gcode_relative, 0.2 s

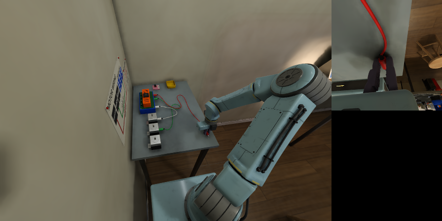R 405 -162 14, -13 0 -99, 7 -100 -1, 13. Base. Camera 19 170 658, 68 -12 -72, -18 -98 0

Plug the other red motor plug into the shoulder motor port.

G91 G1 X0.2 Y0.0 Z7.9 A0.0 B0.0 C-1.5 S0.5
